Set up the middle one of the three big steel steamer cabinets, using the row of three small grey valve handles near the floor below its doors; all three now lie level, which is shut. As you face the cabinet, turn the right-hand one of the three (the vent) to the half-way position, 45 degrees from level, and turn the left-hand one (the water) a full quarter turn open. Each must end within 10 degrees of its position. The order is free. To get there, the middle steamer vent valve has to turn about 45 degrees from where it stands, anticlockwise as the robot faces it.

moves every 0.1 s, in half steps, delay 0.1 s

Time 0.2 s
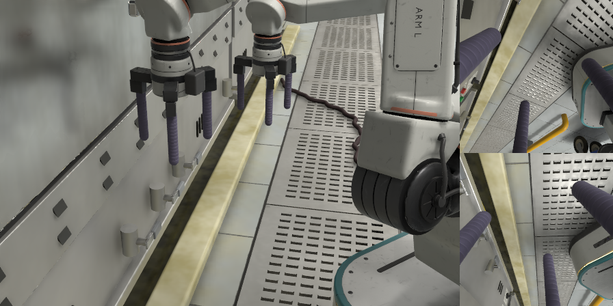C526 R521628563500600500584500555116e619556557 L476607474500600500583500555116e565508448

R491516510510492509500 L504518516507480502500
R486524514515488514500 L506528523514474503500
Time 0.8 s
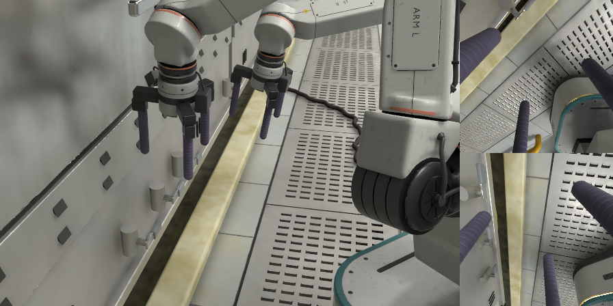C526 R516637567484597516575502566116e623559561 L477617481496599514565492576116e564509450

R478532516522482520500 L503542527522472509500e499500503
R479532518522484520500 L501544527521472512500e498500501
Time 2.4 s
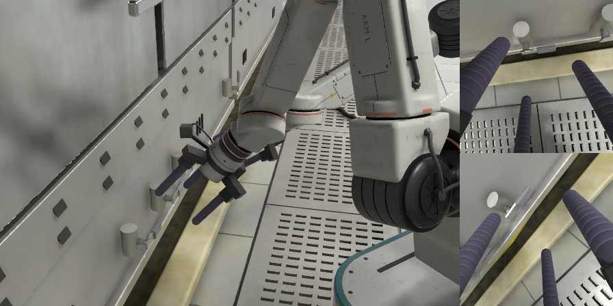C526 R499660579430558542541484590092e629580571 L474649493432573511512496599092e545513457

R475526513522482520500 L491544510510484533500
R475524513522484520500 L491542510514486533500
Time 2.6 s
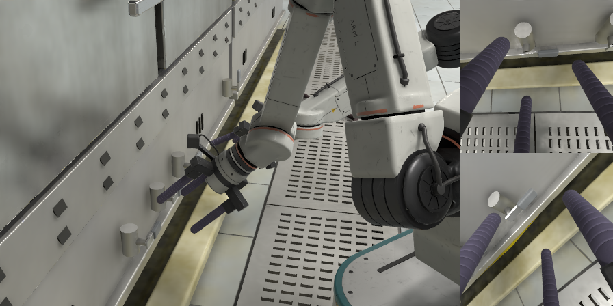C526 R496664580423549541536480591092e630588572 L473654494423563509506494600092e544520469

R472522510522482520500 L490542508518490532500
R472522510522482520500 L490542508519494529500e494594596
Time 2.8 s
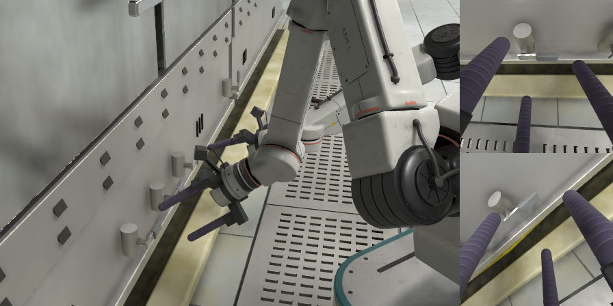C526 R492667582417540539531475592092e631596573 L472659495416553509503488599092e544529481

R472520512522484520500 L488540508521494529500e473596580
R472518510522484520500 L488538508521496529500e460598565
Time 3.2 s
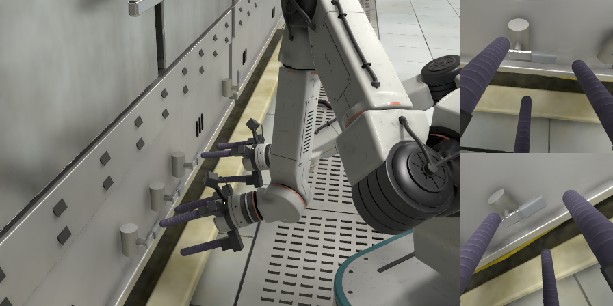C526 R486671584408521533524464590092e632615571 L469669497406533513504473596092e536550496

R475502507519486517500e506588476 L481520507523500522500e464580530
R477498502516488515500e506582475 L481514507522500520500e469570522
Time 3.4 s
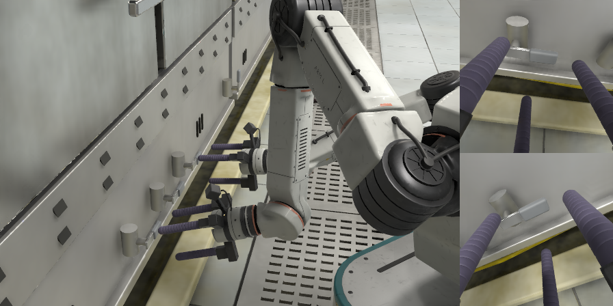C526 R483672584405514529521459589092e633624569 L467671498404524515506465593092e532559499

R480496505515488514500e496562476 L477506506520502520500e474564516
R478492504515488514500e482534481 L472498506521502522500e478560514
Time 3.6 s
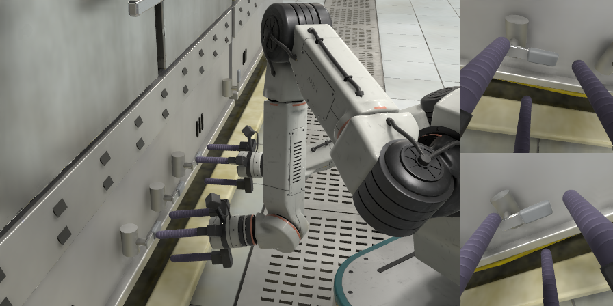C526 R481672585404509527520456588092e633628568 L465672498403517517508460591092e530562500

R479494501512490510500e474512486 L470494506520504520500e483554512
R482496498509494507500e473498490 L474494505514504516500e493542511
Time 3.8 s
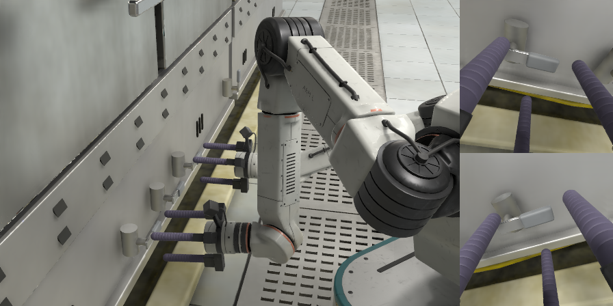C526 R478672585402503522518452586092e630632565 L461672499402506519514452587092e527571502

R487494500506496504500e476494494 L482494504508502512500
R492494501 L488496502
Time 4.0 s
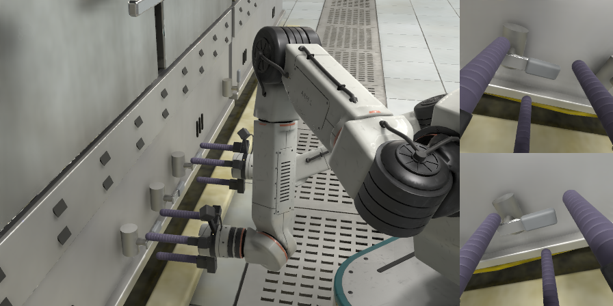C526 R476672585402500520518450585092e628631564 L459672500402500520517450585092e527574503

R496496499 L494496500
hold
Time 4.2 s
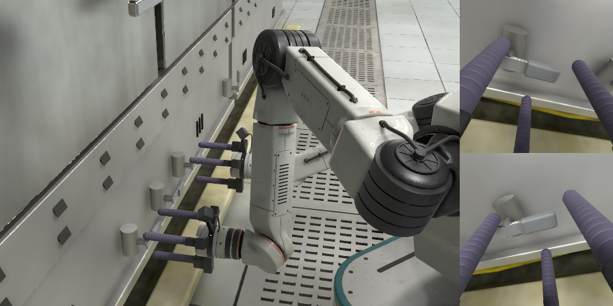C526 R476672585402500520517450585092e627631564 L458671500402500520518450585092e527575503

R500496500 L500498500
R500496500
hold
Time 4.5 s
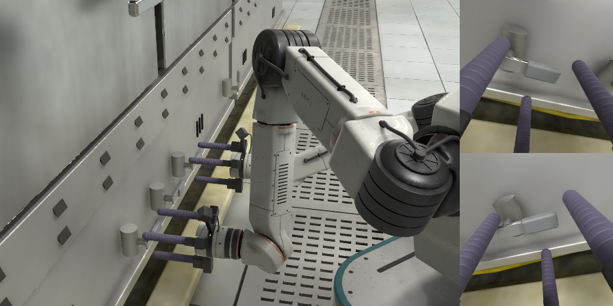C526 R476671585402500520517450585092e627631564 L458671500402500520517450585092e527575503

hold
hold
R502496499 L499496498
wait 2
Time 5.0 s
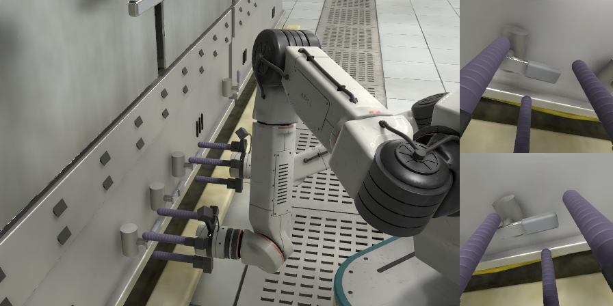C526 R476671585402500520517450585092e627631564 L458671500402500520517450585092e527574503

R499496498
hold
R499496498500500500460 L502498499500502500460
R498496501500500500460 L498496501500502500460
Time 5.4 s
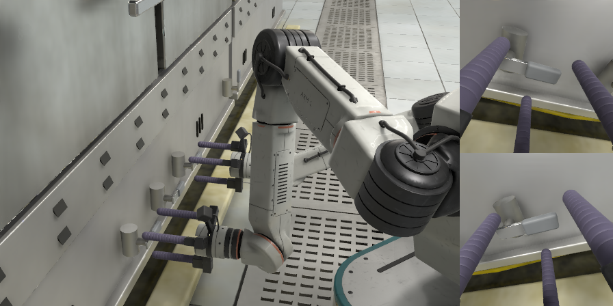C526 R476671585402500520517450585092e627630564 L458671500402500520518450585092e527575503

R496496501500500500460 L495496504500500500460
R496496501500500500460 L497496503500500500460
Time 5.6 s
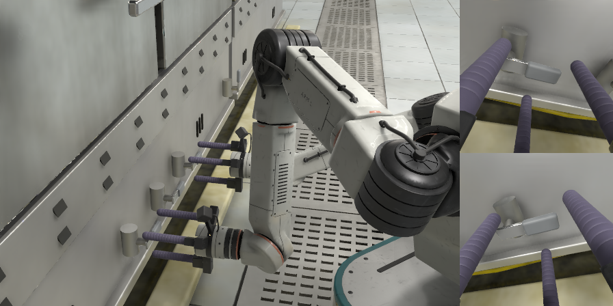C526 R475671586402500520517450585076e627630564 L457671500402500521518450585065e527574503

R500498500500500500460 L498498501500500500460
R502498499500500500460 L500498500500500500460
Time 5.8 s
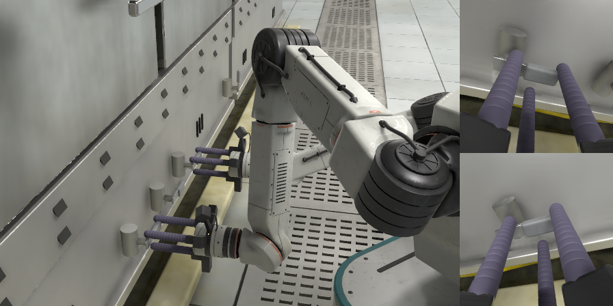C526 R475671586402500520517450585052e626630564 L457671500402500521518450585052e527574503

R502498499500502500460 L500498500500500500460
R499494498503500501466 L500494500506500500463
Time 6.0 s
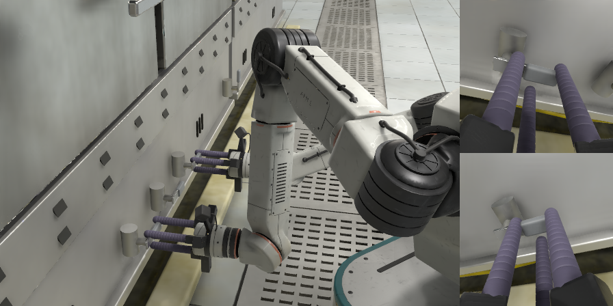C526 R475671586402500520518450585034e626630564 L457671500402500521518451585034e527574503

R499492498506500500500 L499492498512500498500
R499490498514500497500 L499486498524500496500
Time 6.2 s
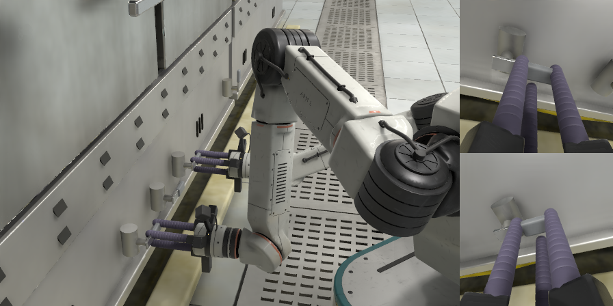C526 R475671586402500521518450585033e626630564 L457671500402500521518450585033e526574503

R499488498520500497500 L499482498538500493500
R499486498524500496500 L499480498543500491500
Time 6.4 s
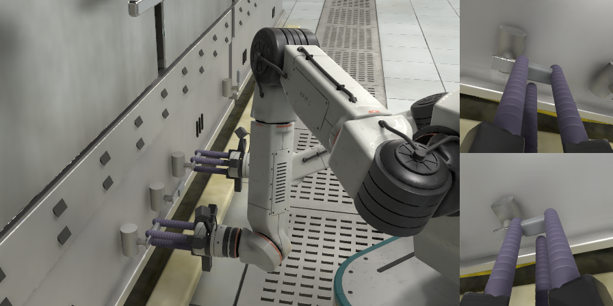C526 R475671586402500521518447583033e627630564 L457670501402500521517443580033e525573502

R499486498526500495500 L499478496545498490500
R499486498526500495500 L501478496547498489500
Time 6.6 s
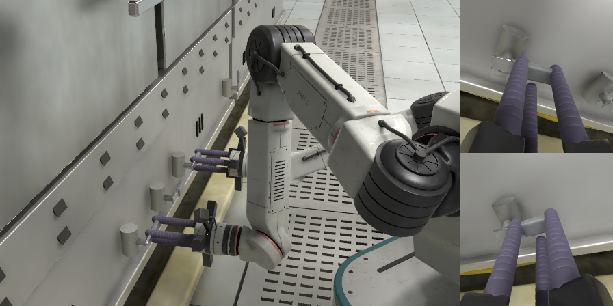C526 R475670586402500521517441579033e627629564 L457669501402500521515432572033e522571500

R499486496526500495500 L500478494547500489500
R499486496526498495500 L499480492546500492500
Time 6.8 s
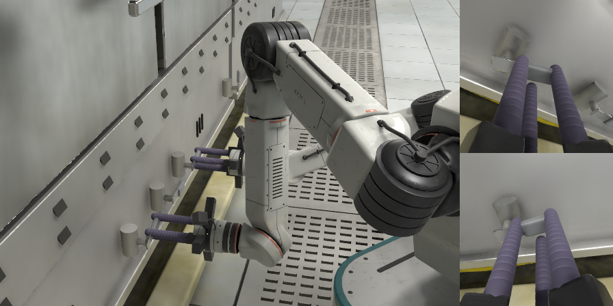C526 R475669586402500521516437576033e627629565 L457668500402501521513424564033e521570499

R499486496524498496500 L499480492546498492500
R499486496524498496500 L499482490545498490500
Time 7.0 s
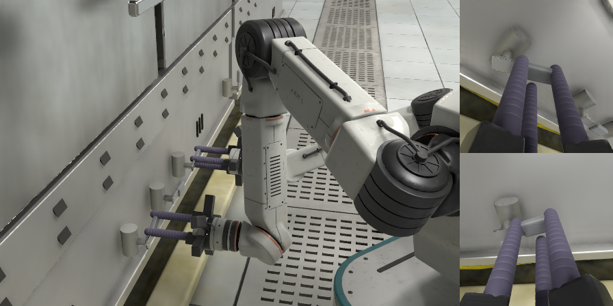C526 R475668586402500521515430570033e627627565 L457666500402500521511414550033e518567496

R499486496526498495500 L499482490547498489500
R498486494526498495500 L498482488547498489500
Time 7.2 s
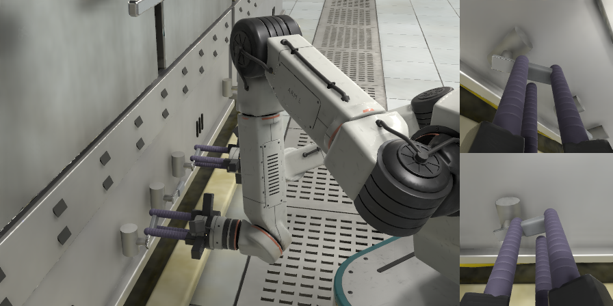C526 R475668586402501521513425564033e627626566 L457664499402500521508408537033e515566494

R498486494524498496500 L498484488547498489500
R500488494524498496500e498500501 L497484486547498489500
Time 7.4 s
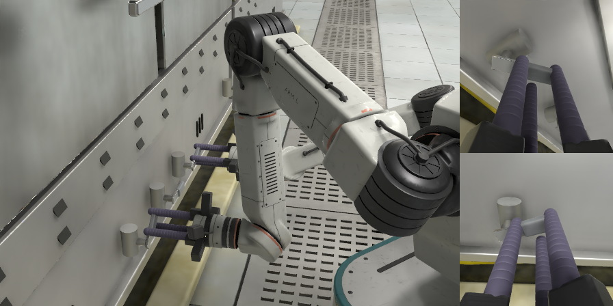C526 R475667586402501521512421560033e627626566 L457663499402500521506404527033e514565493

R500488494524498496500 L497486486545498490500
R500488494524498496500 L496486484545498490500
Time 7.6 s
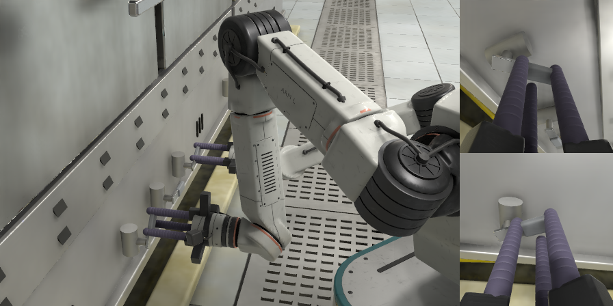C526 R475666585402501521511416553033e627625566 L456662497402500521502400509033e510564490

R499488492527498497500 L496488484547498489500
R499488492527498497500 L496490484547498489500
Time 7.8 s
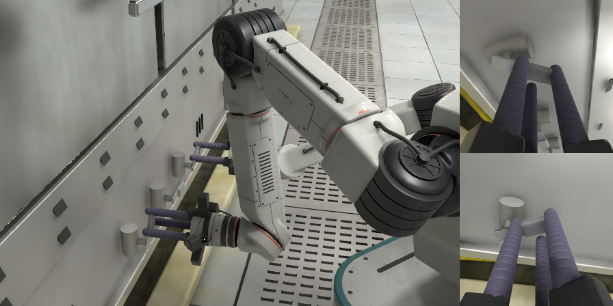C526 R475665585402501521510412547033e627625566 L456661496402500521499400495033e507563488

R499488492524498496500 L496490482545498490500
R499488492524498496500 L496492482547498489500
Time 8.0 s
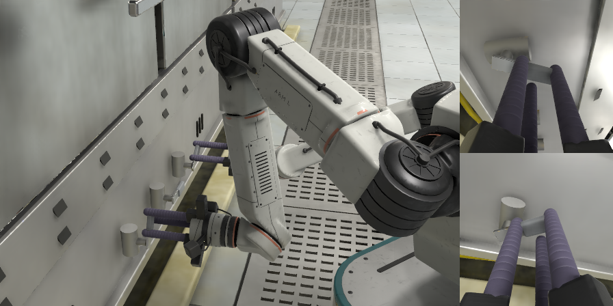C526 R475665585402500521509409540033e626624567 L456660495402500521496402481033e505563486

R499488492524498496500 L496492482547498489500
R499490492520498497500 L497494486537500491500
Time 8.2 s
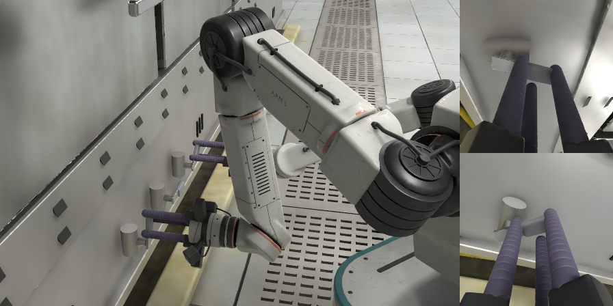C526 R475664584402500521507407535033e626623567 L456659494402500521494405471033e504562484

R498492494516498496500 L499496490527500492500
L499498492520498495500
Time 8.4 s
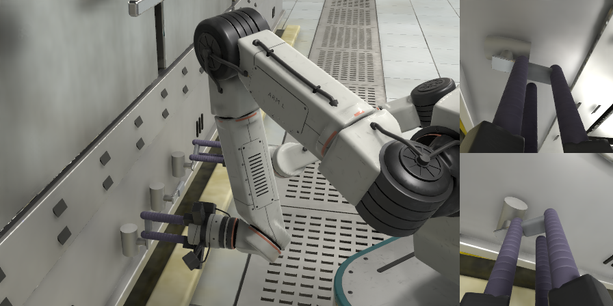C526 R475664584402500521506405529033e626622567 L455659492402500521491409459033e501562482

hold
hold
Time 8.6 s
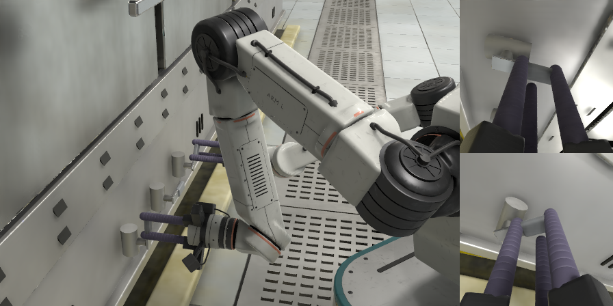C526 R475663584402500521506404528033e626622567 L455659492402500521491411456033e501562482

hold
hold
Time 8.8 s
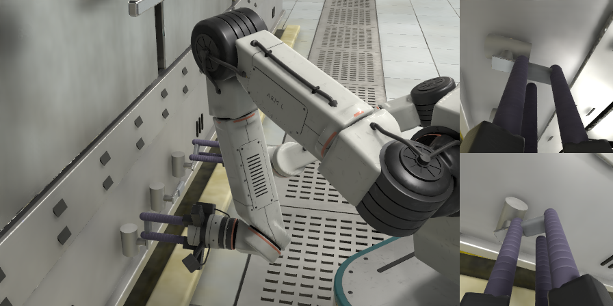C526 R475663584402500521506404528033e626622567 L455659492402500521491411456033e501562482

hold
R501496496506498500540 L501498496508500497540
R502496495506498500540 L502498495508500497540
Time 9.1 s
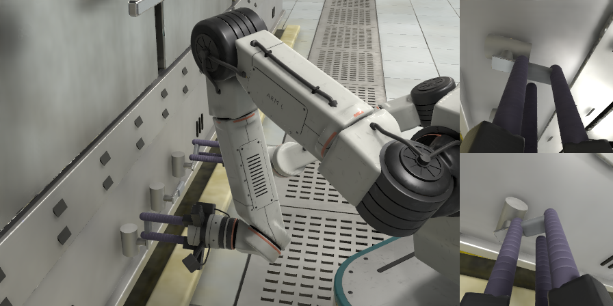C526 R475663584402500521506404527035e626622567 L455659492402500521490411456033e501562482

R503494497504500501540 L504498494508498499540
R506498500502500499540 L506498494508498499540
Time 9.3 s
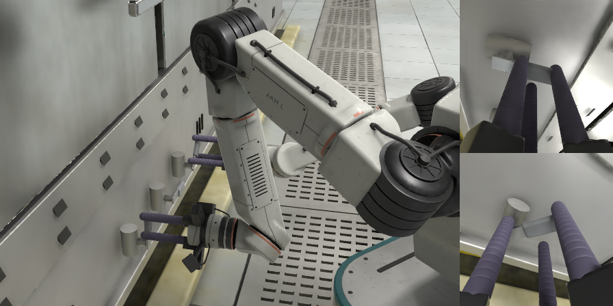C526 R475663583402500521506404526073e626622567 L455659491402500520491411455052e501562482

R514498497502500499540 L512498498506500498540
R524498496500500500539e526504508 L522498496504500499540
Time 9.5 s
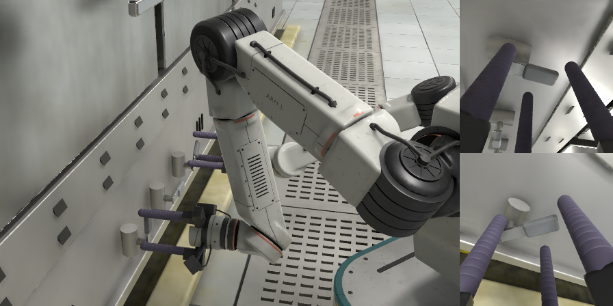C526 R476663583402500521505403525100e627621568 L457659491402500520490412453073e501563482

R543498491e543504514 L543498491502500499540
R559498487 L561498487500500500540
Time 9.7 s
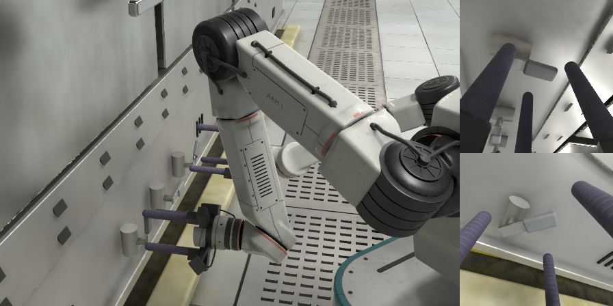C526 R480663582402500521505404526116e632622569 L461659490402500520490412453090e503563484

R567496486 L567496485501500502526
R565498485 L563498486
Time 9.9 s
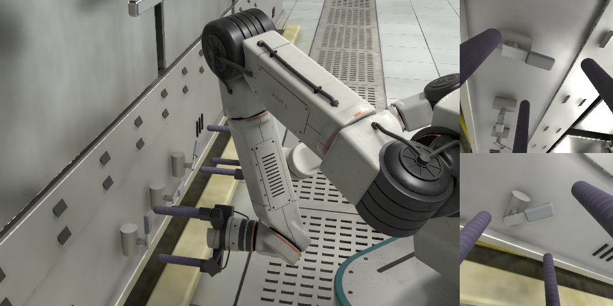C526 R488663581402500521505404526116e639620572 L469659489402500521490413453114e507564488

R547498489 L547500489500500500500
R529498492 L529498492
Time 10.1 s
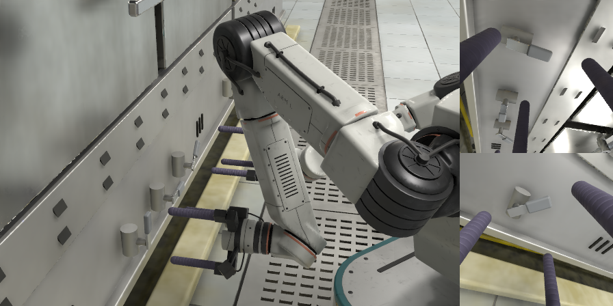C526 R494663580402500521505404526116e644619573 L474659487402500521490413453116e511566491

R513496495 L514498497
R504498499
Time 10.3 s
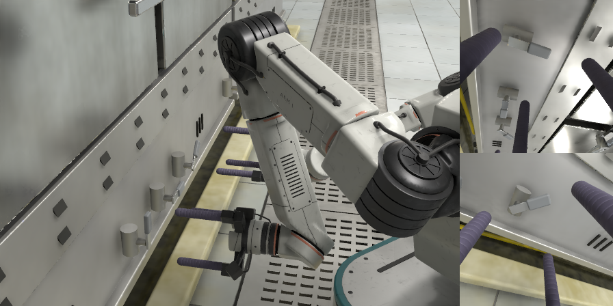C526 R495663579402500521505404526116e645619573 L476659487402500521490412453116e512566492

hold
hold
